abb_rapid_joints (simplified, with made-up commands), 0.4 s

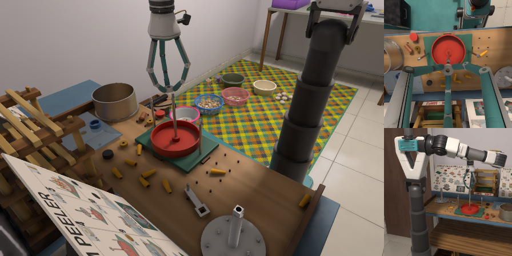R joints 51 66 -66 128 70 -91 2, 435 -293 243, -1 -1 -100, 54 84 -1, 21, tips 0 -17 199, 15 9 198, -15 9 199. Torso joints 540. Base. Camera 866 172 567, -60 -53 -60, -65 76 -2
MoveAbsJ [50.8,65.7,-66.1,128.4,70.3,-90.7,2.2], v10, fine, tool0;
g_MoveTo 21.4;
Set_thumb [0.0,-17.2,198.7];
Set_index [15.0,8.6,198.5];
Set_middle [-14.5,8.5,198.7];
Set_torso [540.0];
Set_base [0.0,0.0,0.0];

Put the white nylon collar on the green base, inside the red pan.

MoveAbsJ [50.0,64.6,-67.5,128.7,68.8,-92.4,3.7], v40, fine, tool0;
g_MoveTo 6.6;
Set_thumb [0.0,-4.7,194.9];
Set_index [-0.2,-1.1,192.5];
Set_middle [0.7,-2.1,192.7];
Set_base [0.1,0.1,0.0];
